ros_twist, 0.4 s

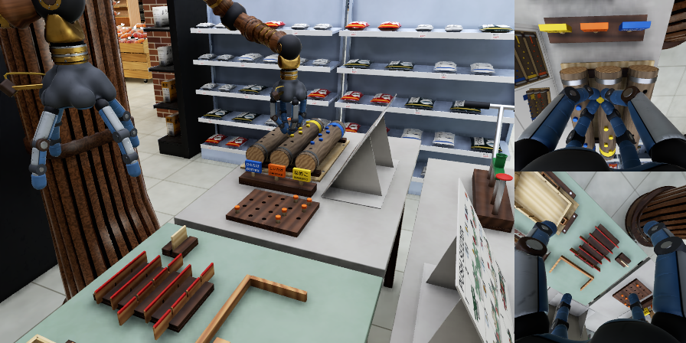R 474 -422 339, 0 0 -100, 0 100 0, 195, tips 0 -110 179, 109 0 179, 0 109 179, -109 0 179. L 530 361 173, 1 0 -100, -69 -73 0, 10, tips 0 15 179, 14 0 179, 0 -15 179, -15 0 178. Base. Camera 1100 -882 621, -45 79 -41, 87 48 -2

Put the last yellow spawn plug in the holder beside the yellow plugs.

right_twist: {linear: {x: 0.000, y: 0.002, z: 0.001}, angular: {x: 0.00, y: 0.00, z: 0.00}}
right_gripper: {position: 0.195}
right_thumb: {thumb_x: 0.000, thumb_y: 0.000, thumb_z: 0.000}
right_index: {index_x: 0.000, index_y: 0.000, index_z: 0.000}
right_middle: {middle_x: 0.000, middle_y: 0.000, middle_z: 0.000}
right_ring: {ring_x: 0.000, ring_y: 0.000, ring_z: 0.000}
left_twist: {linear: {x: -0.038, y: 0.156, z: -0.051}, angular: {x: 0.00, y: 0.00, z: 0.00}}
left_gripper: {position: 0.000}
left_thumb: {thumb_x: 0.000, thumb_y: 0.000, thumb_z: 0.000}
left_index: {index_x: 0.000, index_y: 0.000, index_z: 0.000}
left_middle: {middle_x: 0.000, middle_y: 0.000, middle_z: 0.000}
left_ring: {ring_x: 0.000, ring_y: 0.000, ring_z: 0.000}
cmd_vel: {linear: {x: 0.000, y: 0.000}, angular: {z: 0.000}}
